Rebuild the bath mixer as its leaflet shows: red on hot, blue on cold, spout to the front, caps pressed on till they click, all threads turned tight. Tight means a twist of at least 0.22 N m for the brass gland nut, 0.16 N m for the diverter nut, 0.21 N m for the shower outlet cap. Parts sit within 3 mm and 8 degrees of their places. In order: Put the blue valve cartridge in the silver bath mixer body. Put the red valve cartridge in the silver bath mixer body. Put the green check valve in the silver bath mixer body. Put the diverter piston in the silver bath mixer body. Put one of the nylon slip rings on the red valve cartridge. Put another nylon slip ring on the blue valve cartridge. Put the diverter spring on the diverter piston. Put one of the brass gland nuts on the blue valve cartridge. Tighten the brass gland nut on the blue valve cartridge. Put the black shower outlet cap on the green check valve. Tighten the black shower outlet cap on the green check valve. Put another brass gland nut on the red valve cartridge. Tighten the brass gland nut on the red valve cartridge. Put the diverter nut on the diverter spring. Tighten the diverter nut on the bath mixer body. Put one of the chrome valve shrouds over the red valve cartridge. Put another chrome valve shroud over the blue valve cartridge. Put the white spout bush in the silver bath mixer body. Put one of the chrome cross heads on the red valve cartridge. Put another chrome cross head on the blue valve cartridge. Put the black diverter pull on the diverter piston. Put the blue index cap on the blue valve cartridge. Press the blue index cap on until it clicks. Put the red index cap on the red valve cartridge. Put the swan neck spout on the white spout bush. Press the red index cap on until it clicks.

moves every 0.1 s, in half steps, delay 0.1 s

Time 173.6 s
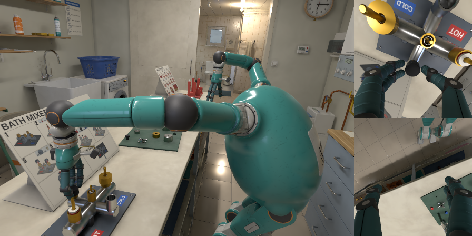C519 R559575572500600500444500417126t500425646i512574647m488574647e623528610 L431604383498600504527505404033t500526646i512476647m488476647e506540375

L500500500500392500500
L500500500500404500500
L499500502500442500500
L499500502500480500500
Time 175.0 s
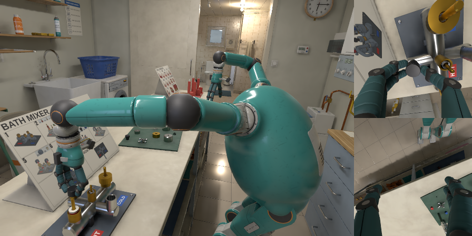C519 R559575572500600500444500417126t500425646i512574647m488574647e623528610 L431604383496600502586505449025t500524645i512482647m488481647e508539374

L501500498500530500500t500484495i500508497m500509497
L501500498500560500500t500478492i500513494m500514495
L500500500500586500500t500484494i500512496m500512496
L498500499500600500500i500512495
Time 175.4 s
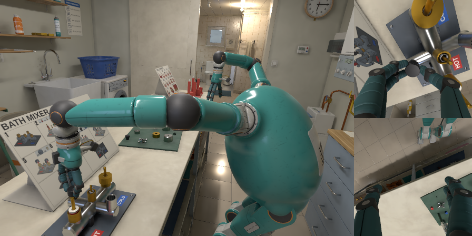C519 R559575572500600500444500417126t500425646i512574647m488574647e623528610 L431605383497600503567505426021t500520645i512482646m488482646e508539374

L498500499500608500500m500512496
L498500499500610500500t500483493i500513495m500513495
L498498499500610500500t500481493i500515495m500515495
L498498499500610500500t500479491i500516494m500516494
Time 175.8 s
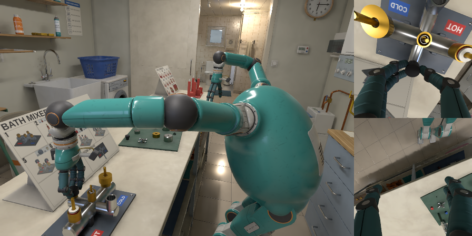C519 R559575572500600500444500417126t500425646i512574647m488574647e623528610 L431605383500600505494505400021t500520645i512482646m488482646e506540375

L498500499500612500500t500478490i500517493m500517493
L498498499502610501500
L498498499502610501500t500479491
L497498501500610500500
